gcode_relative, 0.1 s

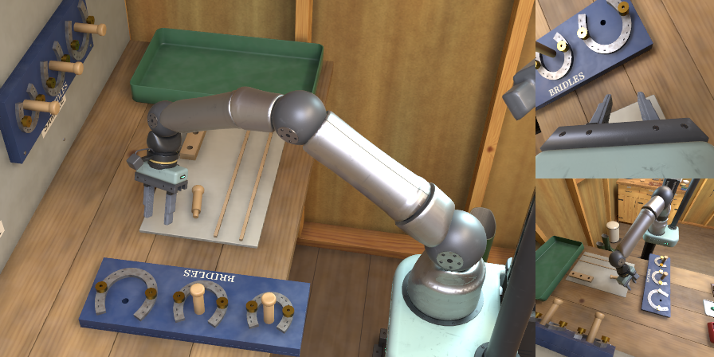R 669 -92 89, 4 42 -91, 93 -34 -11, 45. Base. Camera 197 1073 1373, 14 -71 -69, -98 -19 0

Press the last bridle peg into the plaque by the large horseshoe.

G91 G1 X-7.8 Y-18.9 Z0.4 A2.2 B-1.6 C2.4 S45.3
